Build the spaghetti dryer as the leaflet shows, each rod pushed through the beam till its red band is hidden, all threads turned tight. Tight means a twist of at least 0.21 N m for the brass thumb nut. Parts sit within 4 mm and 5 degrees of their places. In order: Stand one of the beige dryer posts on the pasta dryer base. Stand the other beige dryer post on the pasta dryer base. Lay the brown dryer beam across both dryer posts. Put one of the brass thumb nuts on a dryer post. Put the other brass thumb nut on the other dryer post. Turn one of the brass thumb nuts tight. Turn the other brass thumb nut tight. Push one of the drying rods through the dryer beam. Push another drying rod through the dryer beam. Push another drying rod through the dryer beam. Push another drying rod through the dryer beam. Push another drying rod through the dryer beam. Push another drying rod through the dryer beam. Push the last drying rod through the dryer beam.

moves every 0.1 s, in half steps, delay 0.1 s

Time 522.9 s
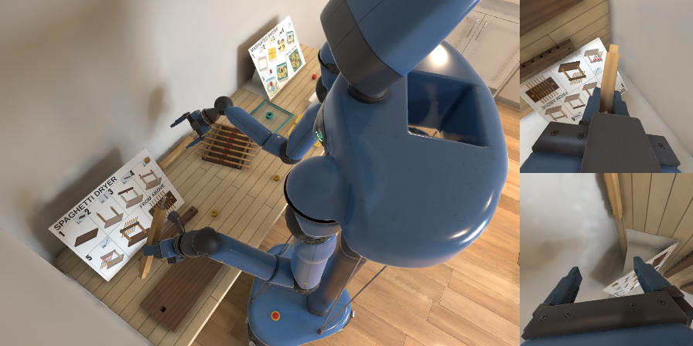C554 R423753478421557480558561446094e536739449 L421741349419557513445433450023e539742331

hold
hold
R500506500 L500504500
R502516500e500518500 L502516500e500518500
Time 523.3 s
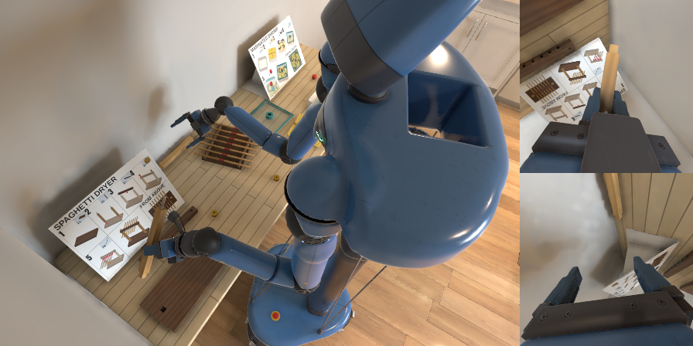C554 R423754478421557480558561446094e536739449 L420741349419557513445433450023e540742331

R502530500e500536500 L502530500e498536500
R500542500e500544500 L500542500e500544500
R498550500e502542500 L498550500e504542500
R500550500e502542500 L500550500e504540500
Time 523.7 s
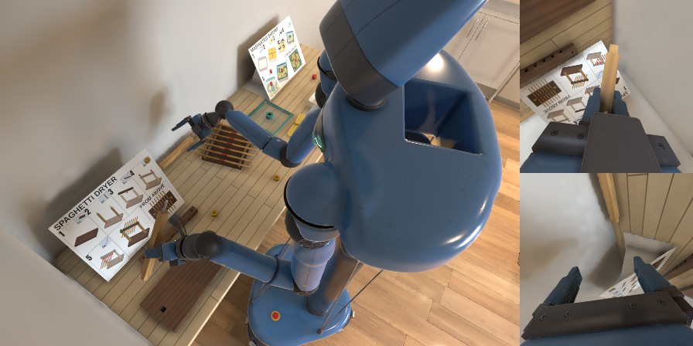C554 R423763478421557480558561446094e536748449 L421751349419557513445433450023e540750331

R500544500e500540500 L502542500e502540500
R502538500e500540500 L502538500e500540500
R502538500e500540500 L502538500e500540500
R500538500e500540500 L502538500e500540500
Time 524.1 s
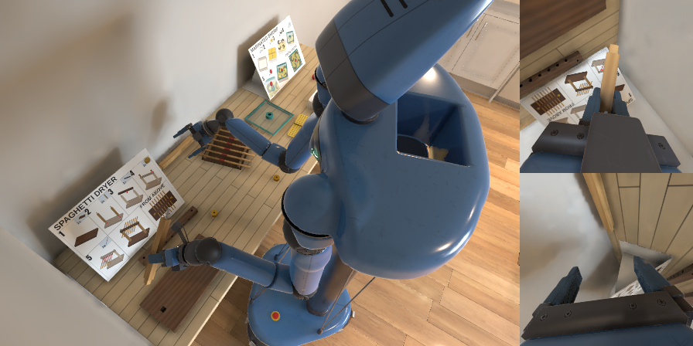C554 R423772478421557480558561446094e537757449 L421760349419557513445433450023e540759330

R500540500e500540500 L500538500e500540500
R500538500e500540500 L500538500e498540500
R500538500e500540500 L500538500e500540500
R500534500e498540500 L500534500e498540500
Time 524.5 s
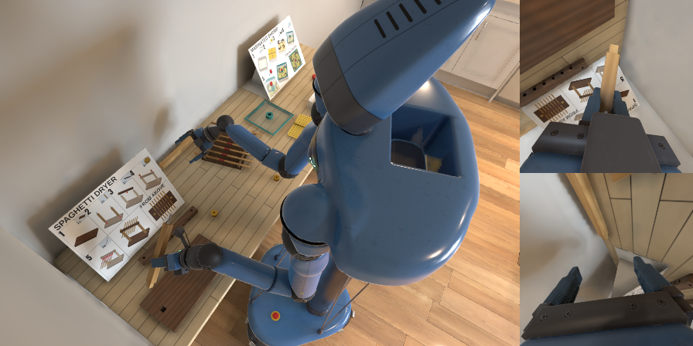C554 R423781478421557480558561446094e536766449 L421769349419557513445433450023e540768331

R502524500e498538502 L500524500e494540501
R502510500 L502510500
hold
hold
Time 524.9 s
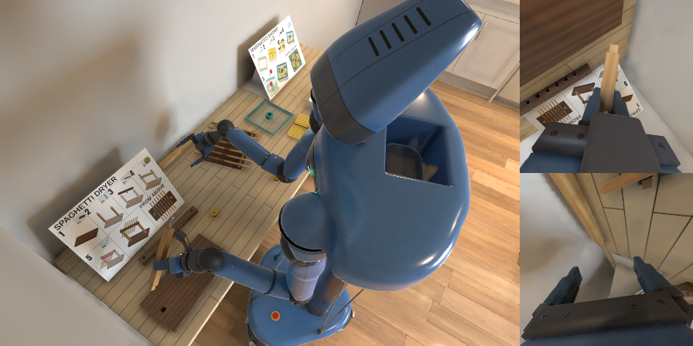C554 R423784478421557480558561446094e536770449 L421772349419557513445433450023e539773331

hold
L500500500
L500498500
L498480498502500500500
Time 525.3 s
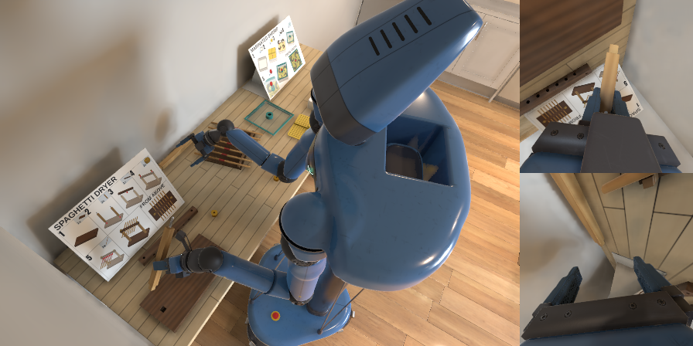C554 R423785478421557480558561446094e536770449 L421772349419557513445433449023e539773331

L498460496504500498500
R500500500 L499458486513498493500
L499470474525494490500
L501490466531494487500
